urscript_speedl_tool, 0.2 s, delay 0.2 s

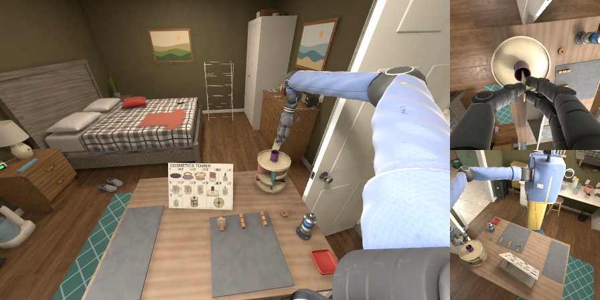R 334 533 880, -15 99 -8, -8 -10 -99, 0, tips 0 -11 176, 15 9 178, -15 9 178. Head -26 34. Camera 918, -1 57 82, 100 2 0

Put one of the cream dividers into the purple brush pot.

speedl(in_tool([0.006, 0.001, 0.024, -0.03, 0.01, -0.01]), a=5)
rq_move(255)
set_thumb([0.000, 0.000, 0.000])
set_index([0.000, 0.000, 0.000])
set_middle([0.000, 0.000, 0.000])
set_head([0.00, 0.00])
